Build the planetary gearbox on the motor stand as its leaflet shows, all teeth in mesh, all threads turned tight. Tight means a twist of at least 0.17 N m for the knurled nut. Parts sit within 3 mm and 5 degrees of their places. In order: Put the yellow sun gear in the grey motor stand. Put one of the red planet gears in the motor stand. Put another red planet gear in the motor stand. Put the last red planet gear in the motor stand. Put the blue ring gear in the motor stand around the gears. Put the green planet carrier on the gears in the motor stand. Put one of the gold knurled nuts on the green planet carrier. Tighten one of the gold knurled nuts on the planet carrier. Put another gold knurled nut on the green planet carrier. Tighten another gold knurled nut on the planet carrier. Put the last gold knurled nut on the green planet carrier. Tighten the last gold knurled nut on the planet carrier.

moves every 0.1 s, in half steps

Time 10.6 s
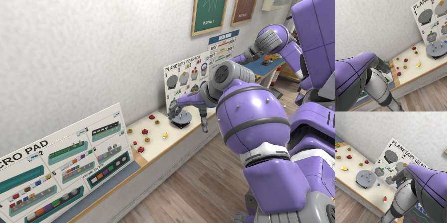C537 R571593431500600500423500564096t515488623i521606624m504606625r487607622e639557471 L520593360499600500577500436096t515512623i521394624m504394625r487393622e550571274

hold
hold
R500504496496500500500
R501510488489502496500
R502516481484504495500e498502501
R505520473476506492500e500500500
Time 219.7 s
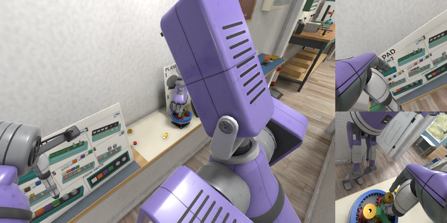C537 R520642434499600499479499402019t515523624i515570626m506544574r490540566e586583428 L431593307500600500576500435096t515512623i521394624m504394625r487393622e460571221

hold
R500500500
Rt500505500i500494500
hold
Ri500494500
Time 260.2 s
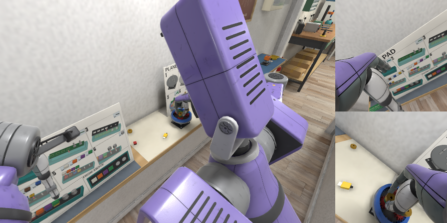C537 R520643434500600499427500568007t512531624i517562625m506544567r490540559e614589417 L431593307500600500576500435096t515512623i521394624m504394625r487393622e460570221

R508500507502562499500e464482522
R510500506502542499500t511534484m500500497e474484515
Rt513535484m500501498r500501499
R512500505501506497500
hold
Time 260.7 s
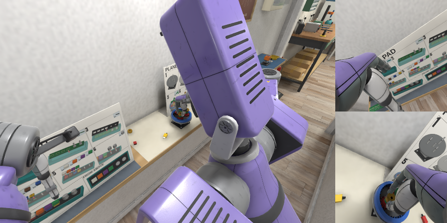C537 R520643434499600500449499586007t509531624i518562626m506544564r490542557e609586420 L430594307500600500576500435096t515512623i521394624m504394625r487393622e460570221

Rt514535483m500501499r499501499
Rt511527490i503473488r500501499
R510500506t504510498i500490497r500501500
R507500505t499499500i500501500m500499501r501499501
Rt499499500m500499501r500499501
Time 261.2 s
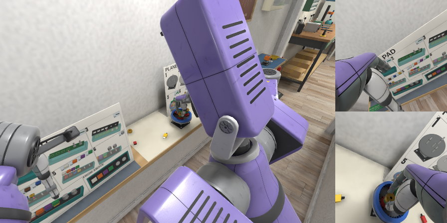C537 R520642434499600500450499587010t510529624i517563626m506545563r490543556e608586421 L431594307500600500576500435096t515512623i521394624m504394625r487393622e460570221

Rt499499500i500501500
Rt499498499i500501499
Rt501494499i500504499m500500502r500500501
Rt503493500i499508499m500499506r500499505
Rt504495501i498507500m500499507r500498506
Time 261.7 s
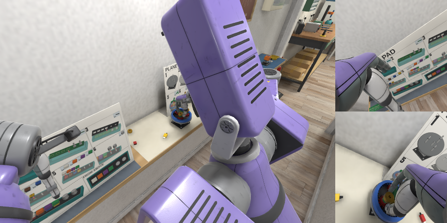C537 R521643435500600500451500587018t511524623i517569625m506544566r490542558e609586420 L431593307500600500576500435096t515512623i521394624m504394625r487393622e460570221

R498496501t504497501m500500506r500498506
R497480499t503498500m500500505r500500505
R490462498r500500503
R468450494499506503500t501499500
R438450488496512506500m500500501r500500501
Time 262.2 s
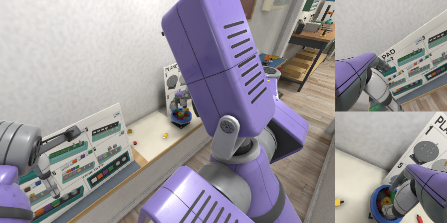C537 R518636434499600500452500588023t515520624i515573625m506543573r490540565e605584422 L431593307499600500576500435096t515512623i521394624m504394625r487393622e460570221

R411468482495518509500e404448527
R393490477496520511500
R386498476497522513500
R382500473497522513500
R387500475497520513500
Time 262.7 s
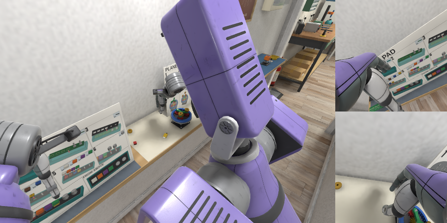C537 R489631428489599497469499595023t515520624i515573625m506543574r490540566e574574427 L431593307499600500576500435096t515512623i521394624m504394625r487393622e460570221

R387502475497520513500e380492488
R387506473497522513500e379492477
R389514474497522513500
R410534480497520513500
R430548485498514510500
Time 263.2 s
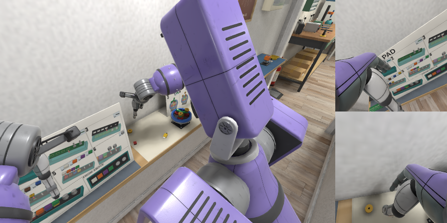C537 R460635421478598497489500599023t515520624i515573625m506543574r490540566e544575421 L431593307500600500576500435096t515512623i521394624m504394625r487393622e460570221

R456566493500508504500
R476574496e468536489
R491564500501500502500
R498546501
R503524501
